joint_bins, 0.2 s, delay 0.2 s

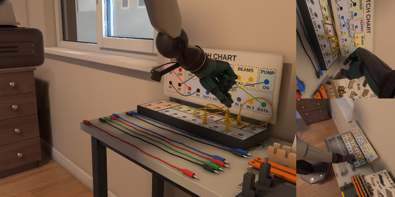R joints 53 58 20 106 -24 -33 -60, 550 -295 141, 33 -55 -77, 91 40 10, 5, tips 15 32 125, 15 61 126, 6 43 74, -10 40 66, -21 39 59. Torso joints 777. Base. Camera -98 -701 332, 64 73 -25, 75 -66 1

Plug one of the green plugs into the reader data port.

120 140 116 133 159 103 114 13 128 128 128 128 128 128 128 128 128 128 128 128 128 128 128 129 128 128 128
